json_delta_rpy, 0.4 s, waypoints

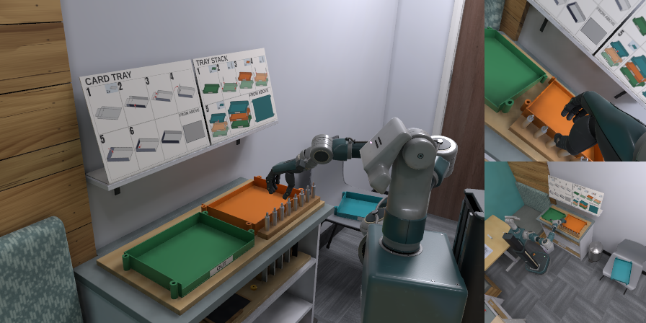R 379 -502 953, 16 -5 -99, 94 -29 17, 34, tips 15 22 124, 21 71 125, 4 71 126, -13 72 122, -27 74 109. Base. Camera 161 766 1566, 24 -90 -36, -97 -26 0

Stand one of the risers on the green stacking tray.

{"arm": {"position": {"x": -64.0, "y": -141.9, "z": 11.3}, "rotation": {"roll": -0.5, "pitch": -1.3, "yaw": 3.3}, "grip": 0.35, "thumb": {"thumb_x": -0.1, "thumb_y": -0.4, "thumb_z": 0.0}, "index": {"index_x": 0.0, "index_y": 0.1, "index_z": 0.0}, "middle": {"middle_x": -0.2, "middle_y": -0.1, "middle_z": -0.3}, "ring": {"ring_x": 0.0, "ring_y": -0.1, "ring_z": 0.0}, "little": {"little_x": -0.6, "little_y": 0.2, "little_z": -0.2}}, "base": {"forward": -0.1, "left": -0.2, "turn_left": 0.0}}
